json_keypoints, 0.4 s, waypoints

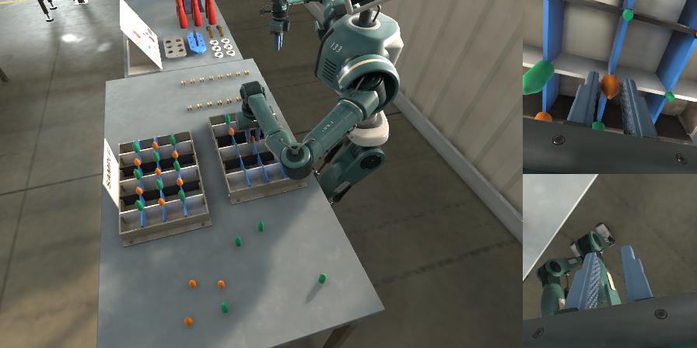R 267 -358 171, 0 0 -100, -38 -93 0, 24. L 396 145 75, 0 -1 -100, 97 25 0, 24. Base. Camera 398 1015 898, -3 -65 -76, -100 4 0
{"right": {"points": [267.7, -358.4, 291.2, 275.7, -337.9, 171.2, 259.2, -378.2, 171.2]}, "left": {"points": [395.4, 146.2, 194.9, 417.1, 150.9, 74.9, 374.0, 139.9, 74.9]}, "base": [0.0, 0.0, 0.000]}

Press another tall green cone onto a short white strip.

{"right": {"points": [267.6, -358.5, 291.1, 275.6, -337.9, 171.1, 259.1, -378.3, 171.1]}, "left": {"points": [380.2, 195.8, 220.5, 405.3, 201.5, 100.3, 354.5, 188.5, 100.6]}, "base": [0.0, 0.1, 0.000]}
